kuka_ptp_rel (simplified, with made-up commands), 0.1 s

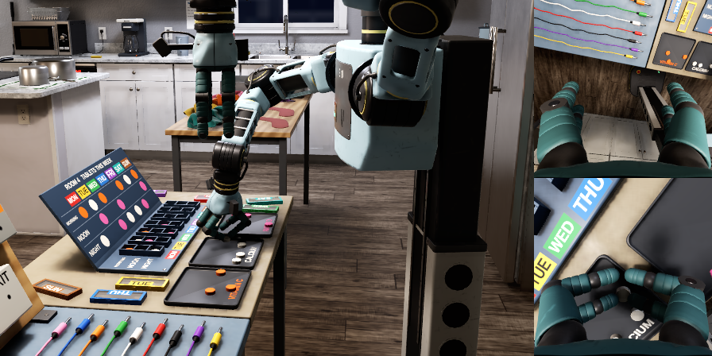R joints 74 51 -110 118 -125 76 47, 377 -212 14, 10 -18 -98, -87 -50 1, 5, tips 19 -11 107, 19 10 107, -19 13 108, -19 -13 108. L joints 3 125 20 116 -49 93 -58, 358 312 400, 0 0 -100, 0 -100 0, 112, tips 19 66 131, 19 -66 131, -19 -66 131, -19 66 131. Torso joints 734. Base. Camera 318 1277 572, -3 -96 -26, -100 4 -1

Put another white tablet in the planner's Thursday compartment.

R: PTP_REL {A1 2.49, A2 1.27, A3 -0.45, A4 -0.41, A5 1.61, A6 -1.14, A7 -6.68}
R: GRIP(4.4)
L: PTP_REL {A1 -0.04, A2 0.16, A3 0.16, A4 -0.22, A5 0.18, A6 0.15, A7 -0.07}
SET_torso({t1 -1.4})
